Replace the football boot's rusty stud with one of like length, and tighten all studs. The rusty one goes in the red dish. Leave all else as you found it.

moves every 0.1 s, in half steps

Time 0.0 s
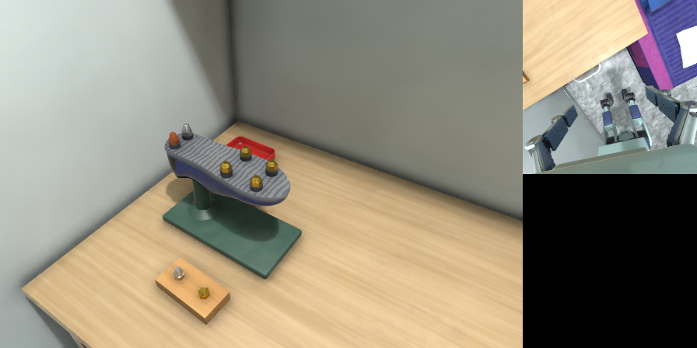C540 R533557226500600500567500426138e468475167

R500500500500500500493
R494504512
R485510533500498500480
R475516557500494500500
R466522575500492500466
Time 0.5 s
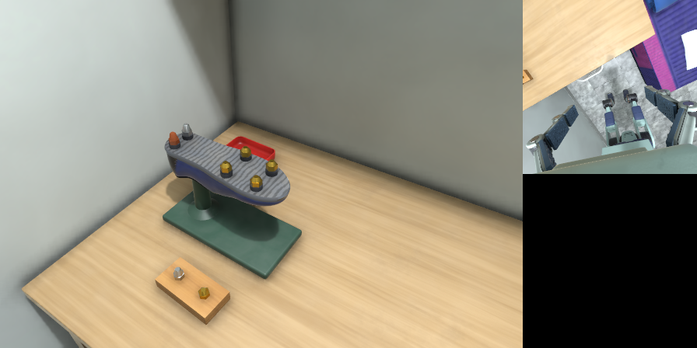C540 R529559235500600500569500428132e469476170

R459526587500494500500
R456528594500494500463
R457528592500492500500
R456528594500492500477
R456526594502492501500
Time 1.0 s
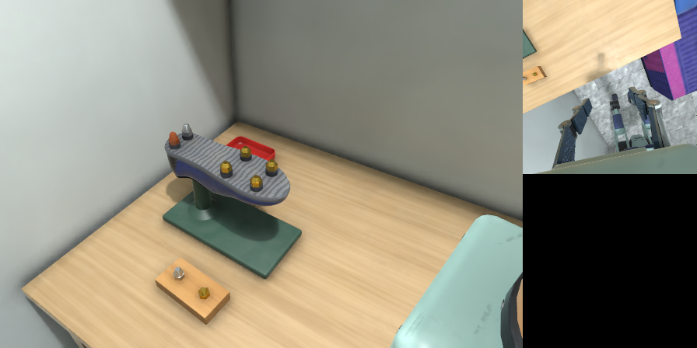C540 R517567260500600499574499432078e474481183

R456528594503492499478
R456528594503492499500
R456528594500492500477
R458526593500492500500
R457528595503492499479
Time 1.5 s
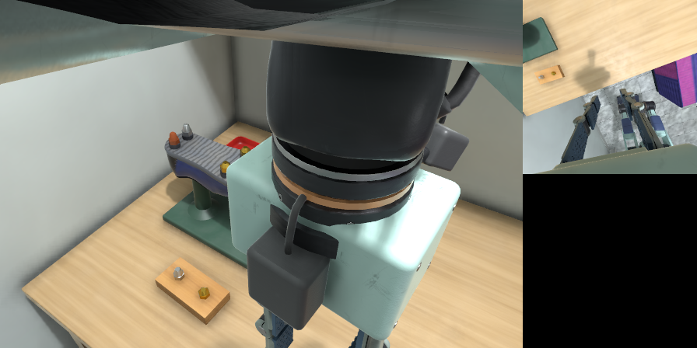C540 R505574286500600499578499438046e477491201

R457528591503492499500
R458526589502492501487
R464522578502494501500
R474518559503496499500
R482512538
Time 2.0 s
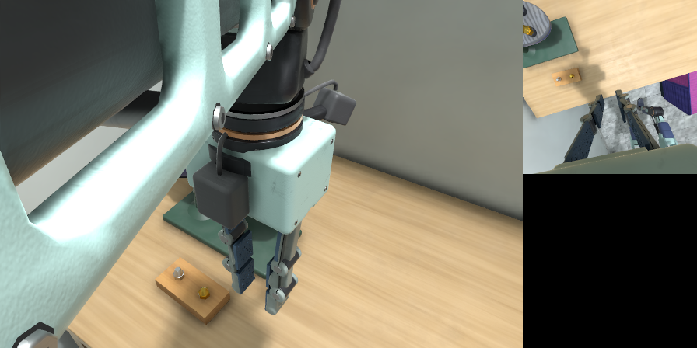C540 R495580305500600499582500442029e476507219

R491508522502498501500
R495506509
R499502502
hold
hold
hold
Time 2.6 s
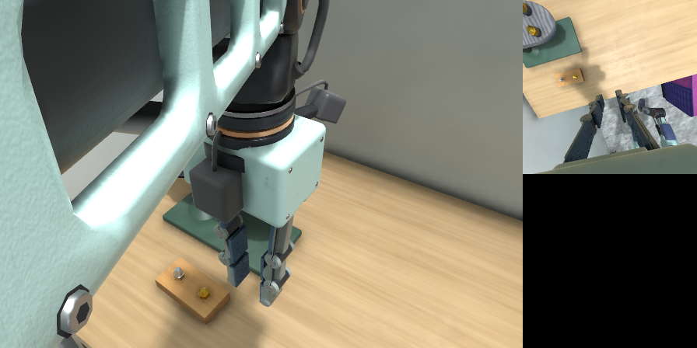C540 R494581307500600500582500443029e475510221

B500501500
B501504500
B503507500
B504511500
B505515500
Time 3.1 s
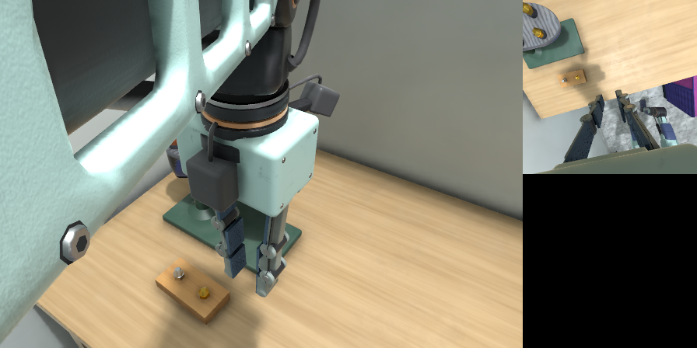C540 R493581311500600500582501443029e474509224

B506519500
B507522500
B508525500
B509528500
B510531500
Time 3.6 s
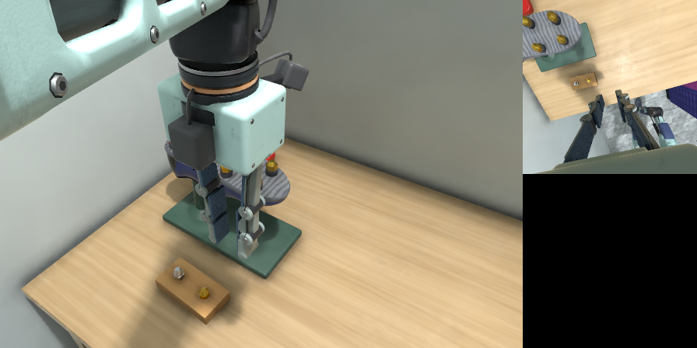C540 R487581323500600500582500443029e469509236

B510533500
B511534501
B511536501
B512537500
B512539500
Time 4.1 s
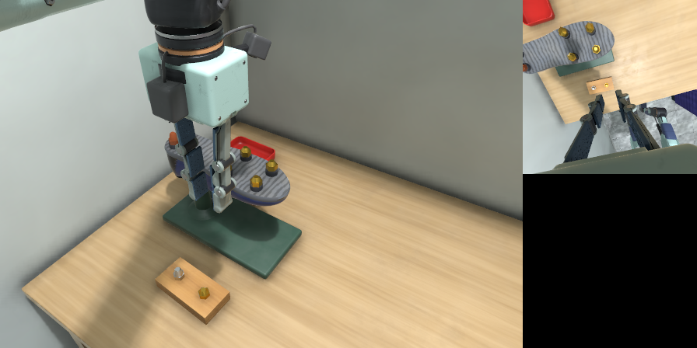C540 R479581342500600500582500443029e461509254

B513539500
B513539500
B512538500
B512538500
B512537500
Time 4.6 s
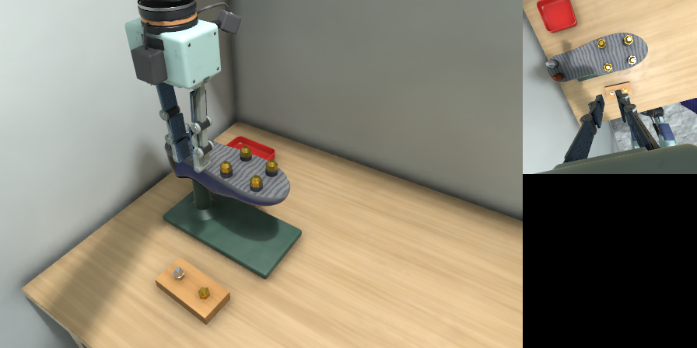C540 R471581360500600500582500443029e452510274

B512536500
B511534501
B510532501
B509529500
B509527500
